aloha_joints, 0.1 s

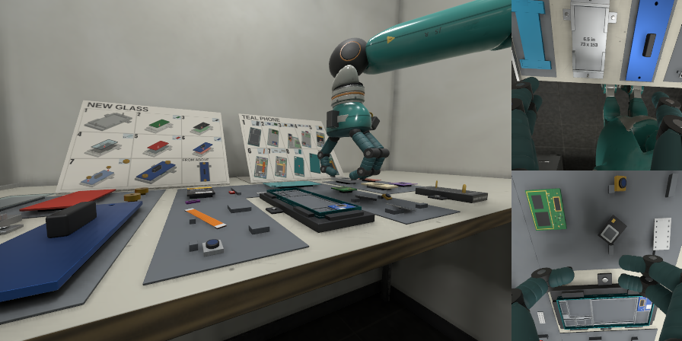R joints 121 99 -86 118 -74 87 45, 439 -333 46, -1 0 -100, -100 0 1, 46, tips 0 -32 130, 12 30 131, -12 30 131. L joints 139 86 -67 119 -53 107 -18, 367 217 214, 0 0 -100, 0 -100 0, 126, tips 0 75 145, 12 -74 147, -12 -74 147. Torso joints 365. Base. Camera 178 -33 90, 93 -36 -8, -36 -93 0
[2.418, 1.495, -1.165, 2.083, -0.919, 1.872, -0.311, 1.00, 0.000, 0.075, 0.145, 0.012, -0.074, 0.147, -0.012, -0.074, 0.147, 2.117, 1.727, -1.500, 2.054, -1.295, 1.512, 0.779, 0.36, 0.000, -0.032, 0.130, 0.012, 0.030, 0.131, -0.012, 0.030, 0.131, 0.365, 0.000, 0.000, 0.000]

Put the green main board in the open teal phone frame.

[2.418, 1.495, -1.165, 2.083, -0.919, 1.873, -0.311, 1.00, 0.000, 0.075, 0.145, 0.012, -0.074, 0.147, -0.012, -0.074, 0.147, 2.081, 1.704, -1.499, 1.879, -1.314, 1.522, 0.624, 0.36, 0.000, -0.032, 0.130, 0.012, 0.031, 0.131, -0.012, 0.031, 0.131, 0.365, 0.000, 0.000, 0.000]
